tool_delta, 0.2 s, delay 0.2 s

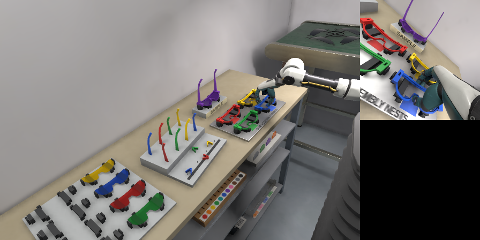R 354 668 1072, -1 100 -1, -77 0 64, 29, tips 15 23 124, 24 68 126, 6 68 125, -10 43 56, -22 42 51. Base. Camera 697, -5 56 82, 100 9 0

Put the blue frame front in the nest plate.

R500500500500500500515t500492500i500508500m500508500r500499502l501499501 B500500500
